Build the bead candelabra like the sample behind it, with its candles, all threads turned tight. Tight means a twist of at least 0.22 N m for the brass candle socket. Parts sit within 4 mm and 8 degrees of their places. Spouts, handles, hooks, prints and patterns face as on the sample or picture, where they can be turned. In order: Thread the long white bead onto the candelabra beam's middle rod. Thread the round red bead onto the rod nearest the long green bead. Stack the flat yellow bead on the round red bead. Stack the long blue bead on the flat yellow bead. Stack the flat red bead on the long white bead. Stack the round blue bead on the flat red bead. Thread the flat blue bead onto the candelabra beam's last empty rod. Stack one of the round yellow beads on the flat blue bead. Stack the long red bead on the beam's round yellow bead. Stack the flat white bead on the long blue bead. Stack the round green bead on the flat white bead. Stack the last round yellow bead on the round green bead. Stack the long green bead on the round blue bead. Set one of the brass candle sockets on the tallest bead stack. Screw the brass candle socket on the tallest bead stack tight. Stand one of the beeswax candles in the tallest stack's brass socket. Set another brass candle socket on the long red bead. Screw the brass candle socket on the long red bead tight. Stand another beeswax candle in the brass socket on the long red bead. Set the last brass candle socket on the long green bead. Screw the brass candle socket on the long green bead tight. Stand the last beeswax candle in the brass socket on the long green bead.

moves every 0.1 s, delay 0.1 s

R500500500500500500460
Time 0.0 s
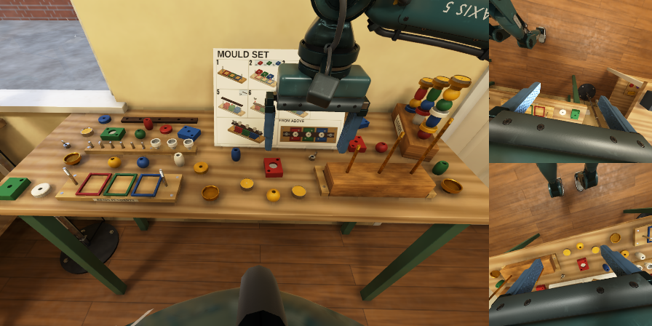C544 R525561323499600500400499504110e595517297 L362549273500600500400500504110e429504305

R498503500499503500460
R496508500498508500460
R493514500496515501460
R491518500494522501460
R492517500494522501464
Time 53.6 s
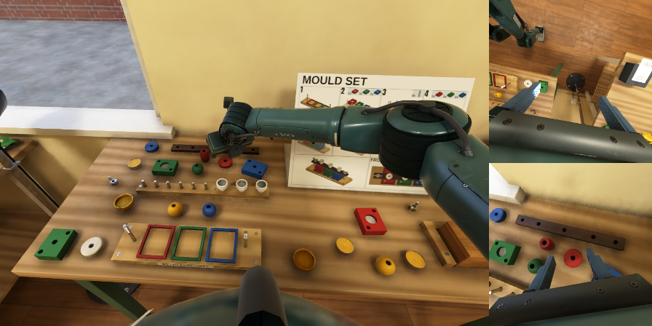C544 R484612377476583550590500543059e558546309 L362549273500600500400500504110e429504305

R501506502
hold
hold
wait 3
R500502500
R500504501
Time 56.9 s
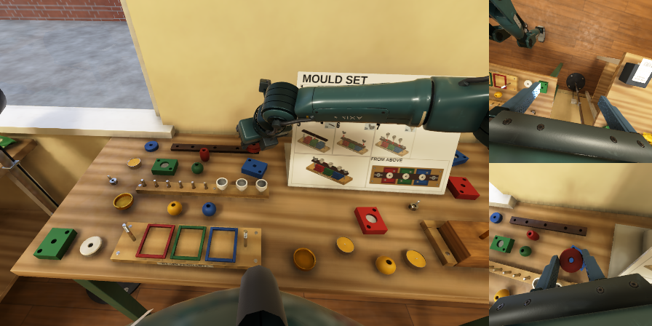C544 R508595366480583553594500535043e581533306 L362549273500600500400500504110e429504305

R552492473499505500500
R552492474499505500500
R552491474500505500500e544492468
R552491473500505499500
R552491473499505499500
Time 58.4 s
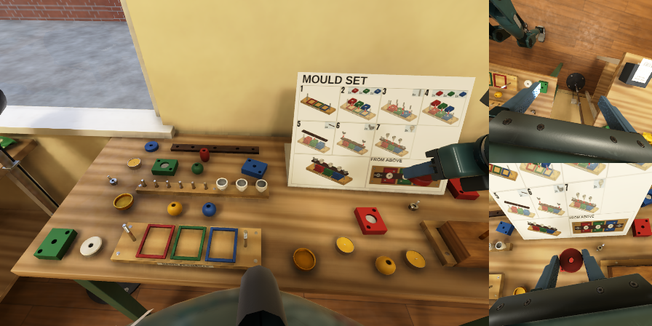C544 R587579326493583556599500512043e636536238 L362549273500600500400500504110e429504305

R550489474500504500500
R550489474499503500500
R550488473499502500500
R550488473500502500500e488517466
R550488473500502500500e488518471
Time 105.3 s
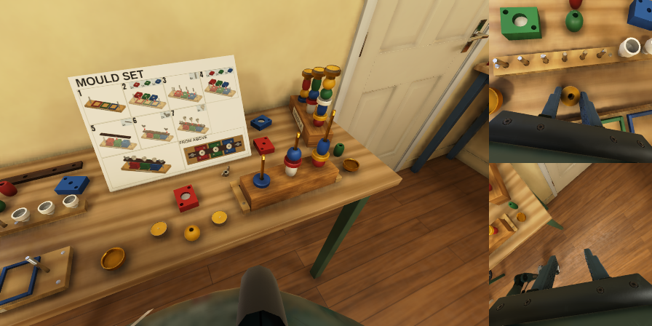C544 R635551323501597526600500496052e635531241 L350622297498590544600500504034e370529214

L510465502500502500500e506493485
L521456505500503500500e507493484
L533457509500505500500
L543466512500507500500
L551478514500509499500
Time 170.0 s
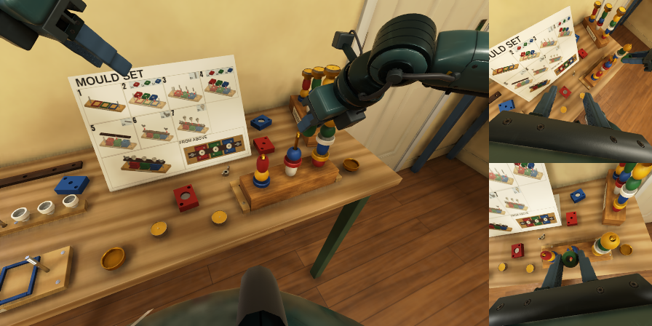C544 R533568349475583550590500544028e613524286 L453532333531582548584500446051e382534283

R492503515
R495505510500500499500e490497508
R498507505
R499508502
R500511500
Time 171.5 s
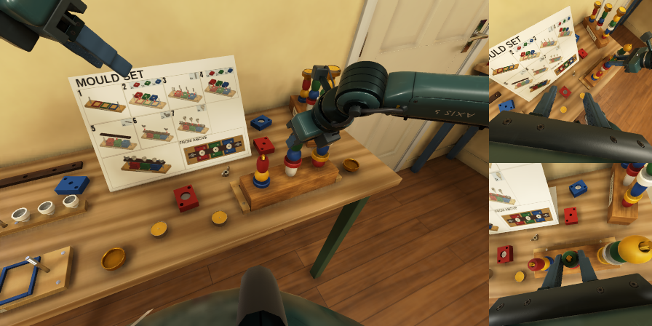C544 R530584355477584549590499544028e608530291 L453533333531582548584500446051e382534283

hold
R500499500500500500517
hold
hold
hold
R501496498
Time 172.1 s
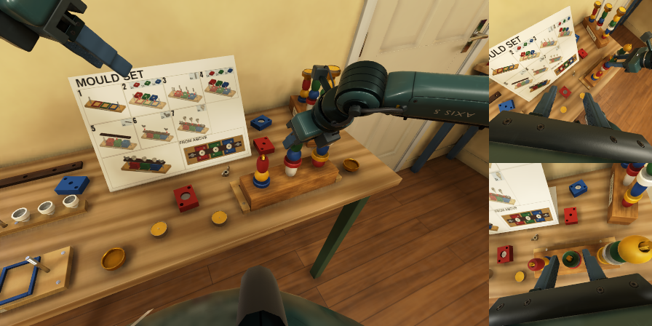C544 R530583355477584549590499544045e608530291 L453533333531582548584500446051e382534283

R503489494
R508479489499500500500
R514470483
R520472480498500499516
R526484482496500498500e518491479
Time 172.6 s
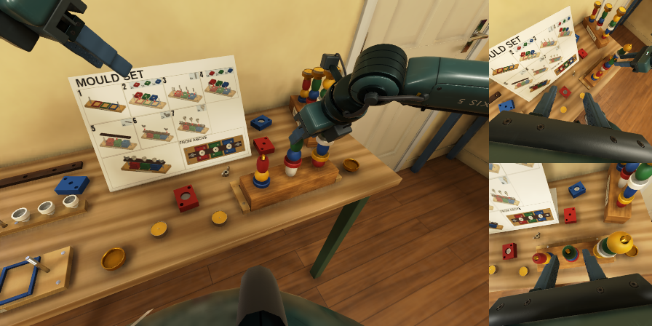C544 R533576351477584549590499544045e611526288 L453533333531582548584500446051e382534282

R533503489494500497500e516498481
R538520497492500497500
R542530505491500496500
R544532511491500496500
R543531516491500496500
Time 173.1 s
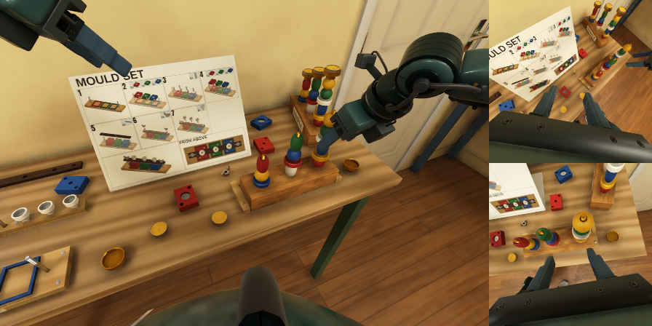C544 R550578347481590540590499544061e620527279 L453532333531582548584500446051e382534283

R542529520490500496500
R539528525489500495500
R535527530488500494500
R529527532486500493500
R522526532485500493500
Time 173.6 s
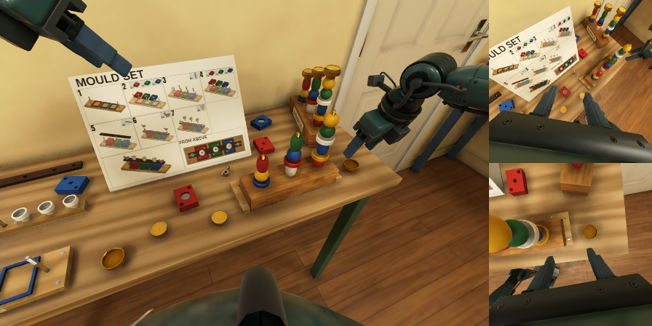C544 R571593359489597522590500545061e617532283 L453532333531582548584500446051e382534283

R516527529486500493500
R510532522490500494500
R506534515493500496500
R504528508
R502517503
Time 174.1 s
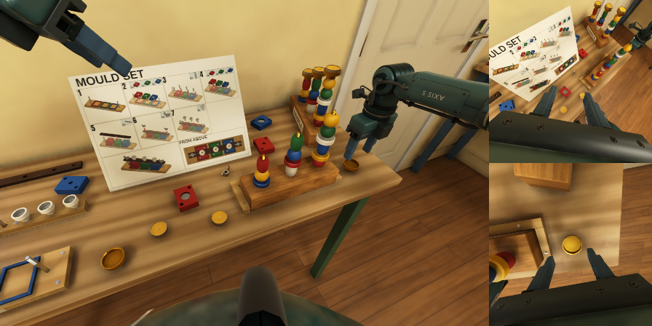C544 R579609371499600500589501545061e597541299 L453532333531582548584500446051e382534283

R501508501
hold
R499500500500500499500
hold
hold
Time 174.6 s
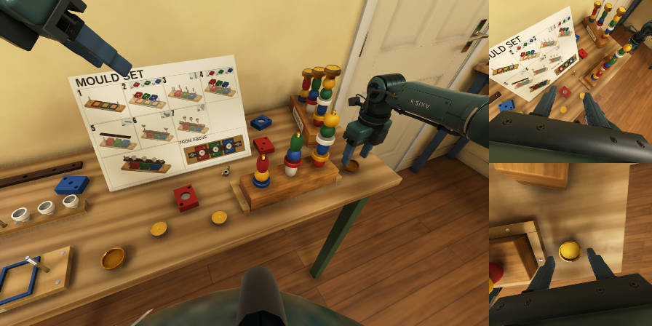C544 R579614372500600500590500545061e595543300 L453532333531582548584500446051e382534283

hold
R500502501
R500504501
R499509501
R499511500
R500512500
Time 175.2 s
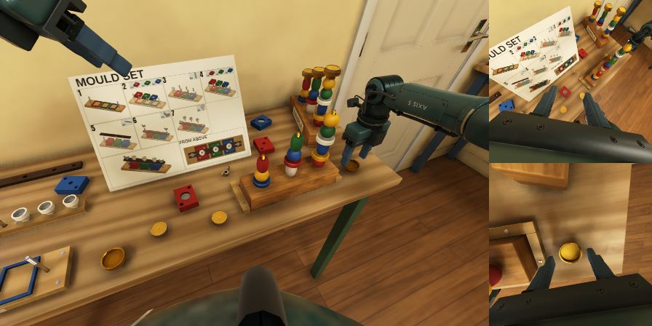C544 R579615373500600500589500545061e594544301 L453532333531582548584500446051e382534283

R501510500
R500508500
R500505500
hold
hold
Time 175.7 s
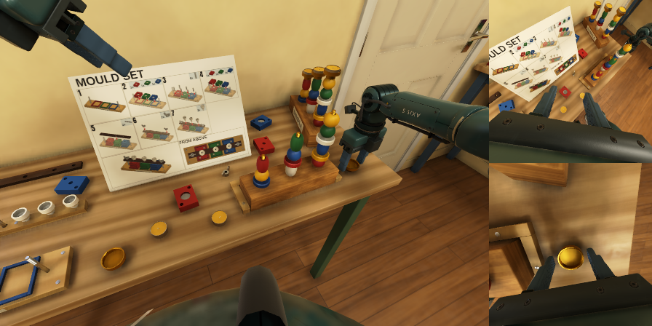C544 R579620373500600500590500545061e593547301 L453532333531582548584500446051e382534283

R500500500500500500479
hold
hold
hold
hold
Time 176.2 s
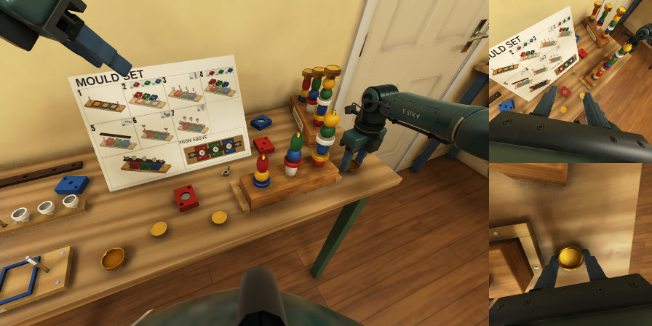C544 R579620373500600500590500545046e593547301 L453532333531582548584500446051e382534283

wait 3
R499490500
R499478500500499500500
R499461501500495500500
R498451500500490500500
R496447500500482501500e505472498
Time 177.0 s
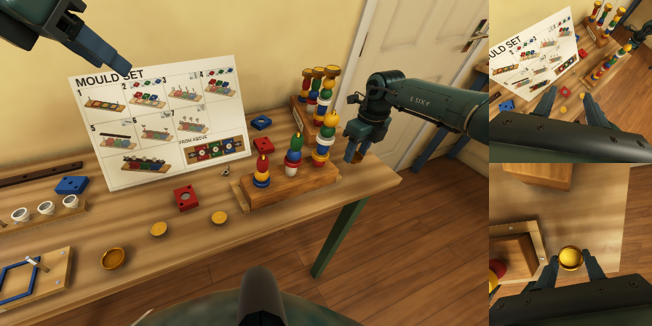C544 R579609373500600500587500549045e594542301 L453532333531582548584500446051e382534283

R494452499499475501500e501473498
R493462500499470500500e498480499
R491470500500468500500
R491473499500467500500
R490473498500467500500
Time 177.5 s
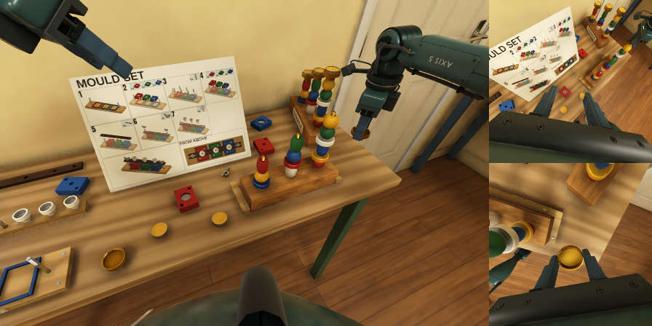C544 R575589372500600500554500584045e595532300 L453533333531582548584500446051e381534282

R488469497500467501500
R485466496499468501500
R483463496499468500500
R482463495500469500500
R481464495500468500500
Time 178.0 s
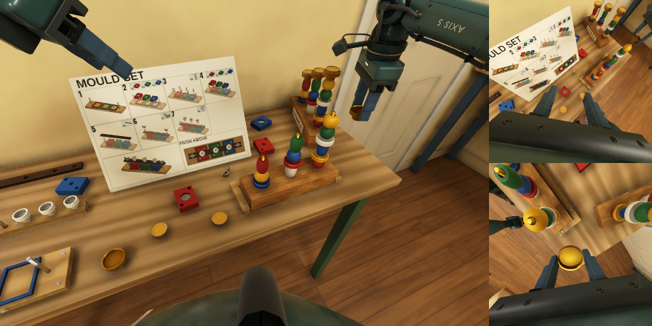C544 R568572370500600500499500600045e593525300 L453533333531582548584500446051e381534282

R481467495500468501500
R479475494499470500500
R478485493499475500500
R480496493500484500500
R486504493500492500500
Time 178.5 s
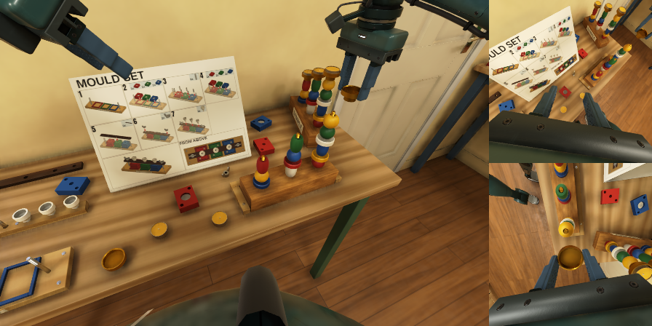C544 R557559367500600500450500587045e589518300 L453533333531582548584500446051e381534282

R494505496
R498503499
hold
hold
hold
R497499498
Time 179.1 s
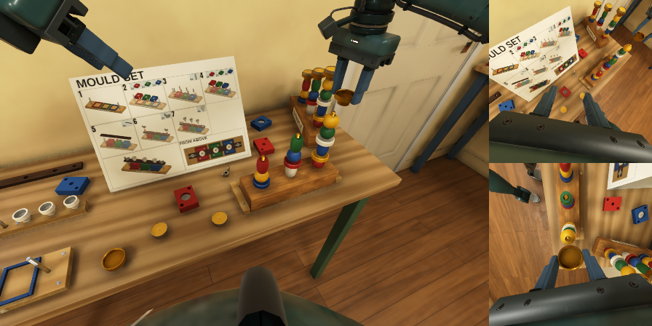C544 R555561366500600500447500585045e589519300 L453533333531582548584500446051e381534282

R493499496
R489500494
R487502493
R490505494
R495508497
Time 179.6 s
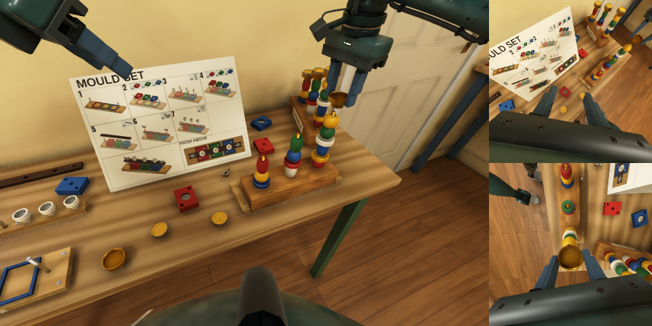C544 R550561363500600500447500585045e589519300 L453533333531582548584500446051e381534282

R499508499500500501500
R500507500
hold
hold
hold
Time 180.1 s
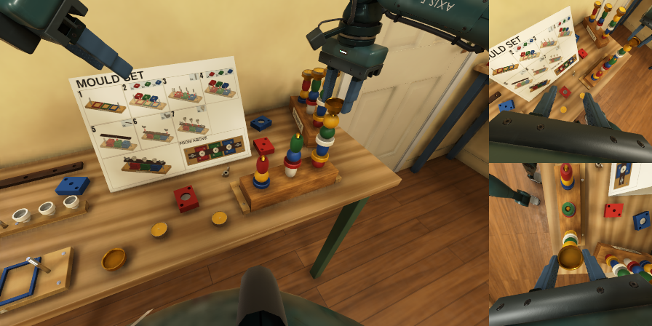C544 R550564363500600500447500585045e590520300 L453533333531582548584500446051e381534282

R500500500
R500501500
R500502500500510500500
R500502500500529499500
R500502500500543499500
R500502500500547499500
R500503500500548499500
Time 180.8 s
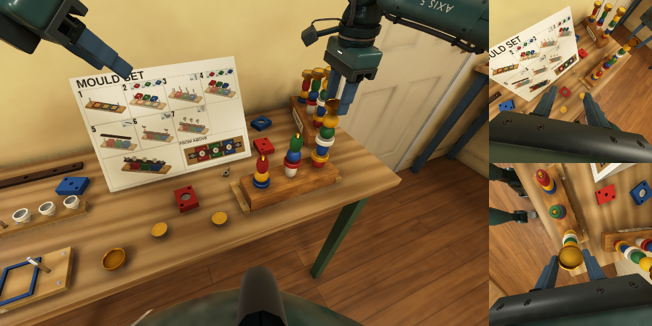C544 R550565363500600500487500599045e590520300 L453533333531582548584500446051e381534282

R500503500500549499500
R500502500500549500500
R499502500500548500500
R499502500500548499500
R499502501500548499500
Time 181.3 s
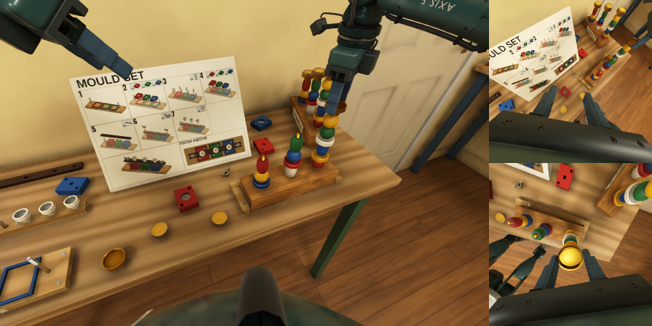C544 R550565362500600500567500574045e591519300 L453533333531582548584500446051e381534282

R499502501501548499500
R500502501501549499500
R500501500501549499500
R499501500500548499500
R499502501500548499500
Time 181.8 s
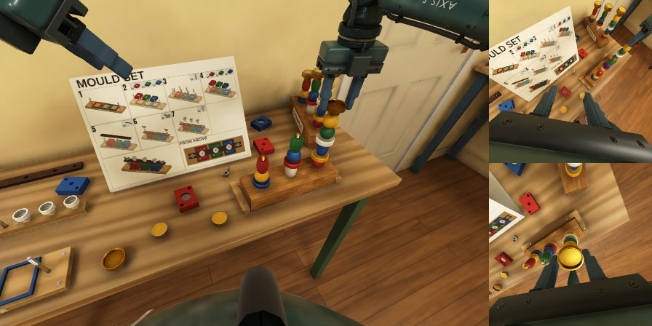C544 R550565362499600500600501497045e591518300 L453533333531582548584500446051e381534282

R499502500500549499500
R500501500500549499500
R499501500500548499500
R499502501500548499500
R499501500500548499500
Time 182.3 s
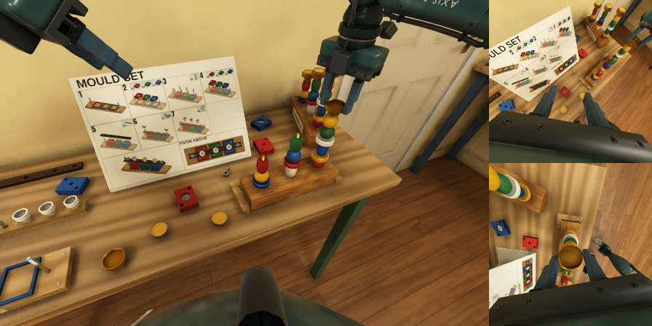C544 R550565362499600501563501422045e591517299 L453533333531582548584500446051e381534282

R499501500499549499500
R499502500499549499500
R499502500499548499500
R500502500500548500500
R499501501500541500500
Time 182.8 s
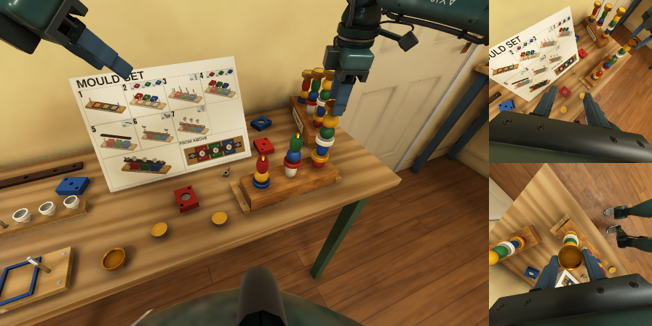C544 R550565363500600500481500402045e590515299 L453533333531582548584500446051e381534282

R499501501500524500500
hold
hold
R500500500500500500510
R500500500500500500509
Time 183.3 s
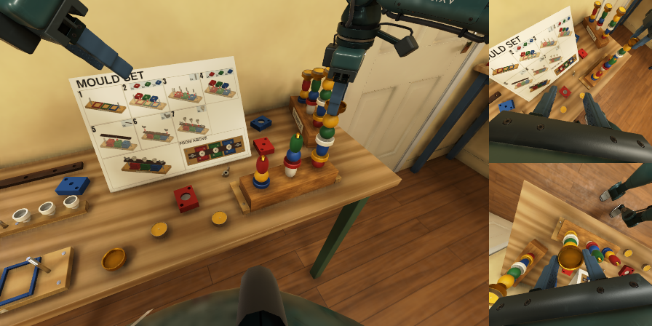C544 R550565363500600500453500412046e589515299 L453533333531582548584500446051e381534282

hold
hold
R500500500500498500500
R500501501500481500500
R499501501499459501500
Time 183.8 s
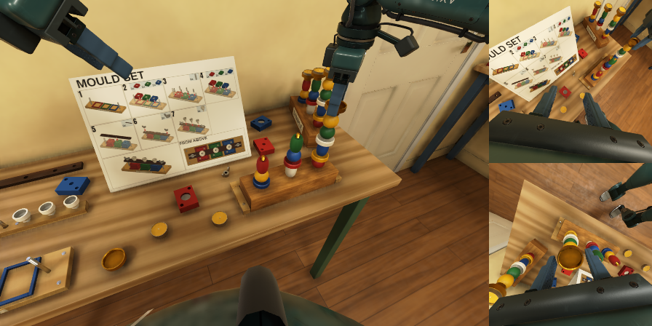C544 R550565362500600500456500410054e590515299 L453533333531582548584500446051e381534282

R500501500499446501500
R500500500500443501500
R501500500500443500500
R500500500500443500500
R499500500500443500500
